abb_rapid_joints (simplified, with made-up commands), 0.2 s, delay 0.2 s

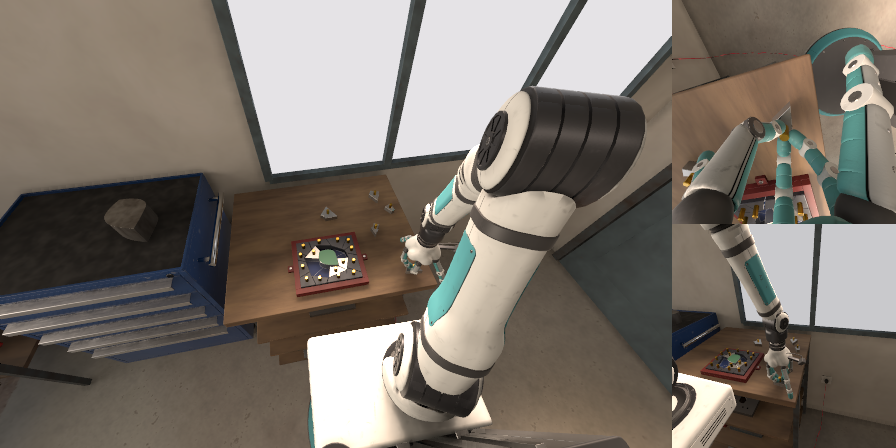R joints 25 17 137 -1 25 -137, 378 -150 58, 0 -1 -100, -38 92 -1, 7, tips 0 -11 147, 99 -32 140, 7 10 147, -7 10 147, -99 -32 140. Torso joints 725. Base. Camera 16 174 804, 61 -10 -79, -16 -99 0
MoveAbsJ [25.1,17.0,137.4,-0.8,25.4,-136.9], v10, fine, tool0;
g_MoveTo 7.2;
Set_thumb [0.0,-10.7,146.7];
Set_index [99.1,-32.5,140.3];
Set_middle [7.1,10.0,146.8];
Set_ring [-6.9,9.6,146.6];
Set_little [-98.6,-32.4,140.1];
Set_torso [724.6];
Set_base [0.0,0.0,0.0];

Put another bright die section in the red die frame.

MoveAbsJ [19.1,10.2,137.1,-1.0,32.6,-110.6], v200, fine, tool0;
g_MoveTo 0.0;
Set_thumb [0.0,2.3,138.7];
Set_index [96.1,-31.5,142.3];
Set_middle [0.1,-1.0,139.8];
Set_ring [0.0,-0.5,139.6];
Set_little [-91.6,-30.4,144.1];
Set_base [0.0,0.1,0.0];
